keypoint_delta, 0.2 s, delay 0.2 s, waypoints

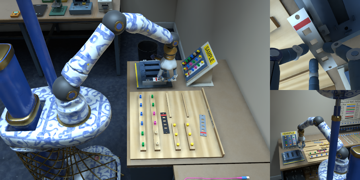R 168 876 958, -2 100 0, 84 2 54, 27, tips 0 -21 145, 21 12 147, -18 8 145. Base. Camera 962, -1 71 70, 100 1 0

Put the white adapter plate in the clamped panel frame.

R454501553515501506491500492t500502500i493496498m504501499 B500500500
